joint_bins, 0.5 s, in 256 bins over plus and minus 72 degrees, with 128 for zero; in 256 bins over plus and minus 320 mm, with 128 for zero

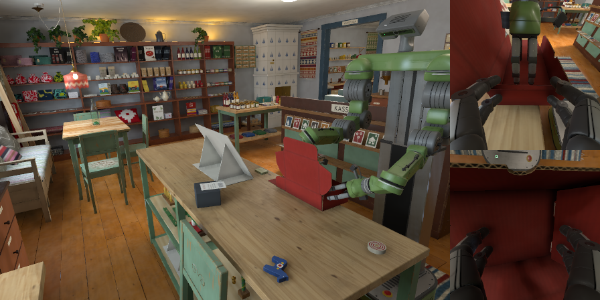R joints -13 -14 85 30 52 -120 -34, 522 -51 33, 0 20 -98, 1 98 20, 117, tips 18 -67 146, 18 66 147, -18 65 147, -18 -67 146. L joints 12 -11 88 6 101 -120 27, 520 68 80, -1 -88 -47, -100 1 0, 81, tips 18 49 147, 18 -48 146, -18 -49 147, -18 49 147. Torso joints 704. Base. Camera 1427 819 607, -44 -85 -29, -88 47 -5

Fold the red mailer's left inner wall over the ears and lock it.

116 138 124 120 117 127 140 235 128 128 128 128 128 128 128 129 128 128 128 128 127 126 128 131 129 128 130 165 128 128 128 128 128 128 128 128 128 128 128 128 126 128 128 128
